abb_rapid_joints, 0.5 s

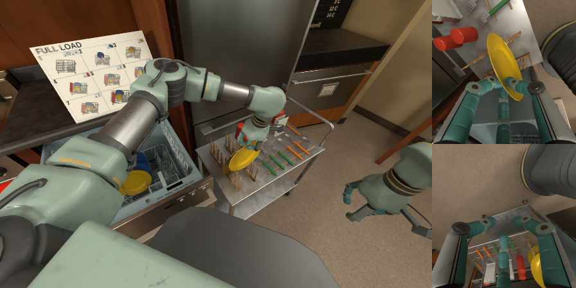R joints 80 61 -83 124 -131 110 116, 402 -290 440, 0 0 -100, -1 100 0, 34, tips 0 -25 146, 22 12 146, -21 12 147. L joints 94 12 -105 85 114 -99 154, 555 56 425, 14 16 -98, -62 -76 -21, 1, tips 0 10 146, 6 -5 145, -6 -5 145. Torso joints 360. Base. Head 20 48. Camera 101 25 918, 63 23 -74, 34 -94 0
T_ROB_R: MoveAbsJ [79.8,61.1,-83.2,123.7,-131.2,110.4,116.2], vmax, fine, tool0;
T_ROB_R: g_MoveTo 33.7;
T_ROB_R: Set_thumb [0.0,-25.2,146.4];
T_ROB_R: Set_index [21.6,12.4,146.4];
T_ROB_R: Set_middle [-21.3,12.1,146.9];
T_ROB_L: MoveAbsJ [93.6,12.4,-105.4,85.0,114.3,-98.6,154.4], vmax, fine, tool0;
T_ROB_L: g_MoveTo 0.8;
T_ROB_L: Set_thumb [0.0,10.1,146.1];
T_ROB_L: Set_index [6.2,-4.5,144.9];
T_ROB_L: Set_middle [-5.9,-4.5,145.1];
Set_torso [360.3];
Set_base [0.0,0.0,0.0];
Set_head [20.0,47.9];

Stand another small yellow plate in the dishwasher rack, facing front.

T_ROB_R: MoveAbsJ [79.8,61.1,-83.2,123.6,-131.2,110.4,116.2], vmax, fine, tool0;
T_ROB_R: g_MoveTo 34.2;
T_ROB_R: Set_thumb [0.0,-25.1,146.5];
T_ROB_R: Set_index [21.7,12.7,147.0];
T_ROB_R: Set_middle [-21.7,12.2,147.0];
T_ROB_L: MoveAbsJ [98.6,12.6,-104.9,85.6,120.4,-101.3,154.6], vmax, fine, tool0;
T_ROB_L: g_MoveTo 0.0;
T_ROB_L: Set_thumb [0.0,-2.7,139.2];
T_ROB_L: Set_index [-3.8,5.5,137.9];
T_ROB_L: Set_middle [5.1,5.4,137.1];
Set_base [0.1,-0.1,0.0];
